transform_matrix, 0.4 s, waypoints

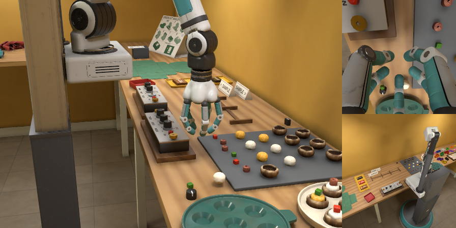R 331 -274 114, 1 1 -100, 49 -87 -1, 37, tips 0 -27 146, 25 -8 147, 16 22 146, -15 22 146, -26 -8 146. Base. Camera -33 -1287 528, 25 91 -32, 96 -26 -1
matrix: 0.873 0.487 0.007 0.331 0.487 -0.873 0.011 -0.274 0.012 -0.006 -1.000 0.114; gripper: 0.037; thumb: 0.000 -0.027 0.146; index: 0.025 -0.008 0.147; middle: 0.016 0.022 0.146; ring: -0.015 0.022 0.146; little: -0.026 -0.008 0.146
base: 0.000 0.000 0.000

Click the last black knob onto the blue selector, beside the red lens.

matrix: 0.905 0.426 0.007 0.277 0.426 -0.905 0.001 -0.405 0.007 0.002 -1.000 0.095; index: 0.025 -0.008 0.146; little: -0.025 -0.008 0.146
